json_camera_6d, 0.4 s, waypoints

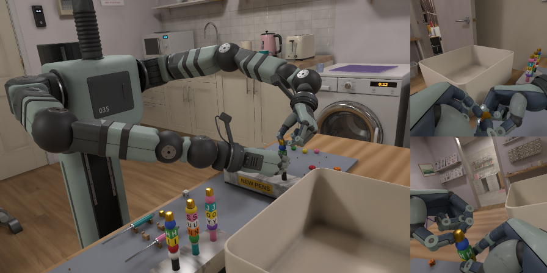R 182 53 735, 68 9 72, 70 17 -69, 4, tips 14 25 104, 14 45 105, 5 38 53, -8 37 47. L 181 21 729, -61 79 2, -34 -28 90, 3, tips 18 -27 92, 16 -46 91, 5 -38 53, -8 -36 47. Base. Camera 410, -8 -94 -32
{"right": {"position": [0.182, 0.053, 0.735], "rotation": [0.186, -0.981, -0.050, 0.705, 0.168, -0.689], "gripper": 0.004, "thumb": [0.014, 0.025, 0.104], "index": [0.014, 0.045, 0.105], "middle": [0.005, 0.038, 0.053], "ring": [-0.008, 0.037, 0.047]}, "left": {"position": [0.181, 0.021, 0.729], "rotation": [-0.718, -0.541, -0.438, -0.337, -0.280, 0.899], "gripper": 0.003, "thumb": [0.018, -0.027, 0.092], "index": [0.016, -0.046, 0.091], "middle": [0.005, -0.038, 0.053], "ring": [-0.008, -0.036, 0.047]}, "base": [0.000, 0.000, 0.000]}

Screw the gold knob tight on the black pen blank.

{"right": {"position": [0.185, 0.053, 0.738], "rotation": [0.186, -0.981, -0.051, 0.708, 0.170, -0.686], "gripper": 0.000, "thumb": [0.020, 0.064, 0.081], "index": [0.022, 0.011, 0.081], "middle": [0.005, 0.038, 0.052], "ring": [-0.008, 0.037, 0.046]}, "left": {"position": [0.179, 0.021, 0.727], "rotation": [-0.714, -0.543, -0.442, -0.339, -0.284, 0.897], "gripper": 0.005, "thumb": [0.019, -0.024, 0.092], "index": [0.016, -0.048, 0.091], "middle": [0.005, -0.038, 0.053], "ring": [-0.008, -0.036, 0.047]}, "base": [0.000, 0.000, 0.000]}
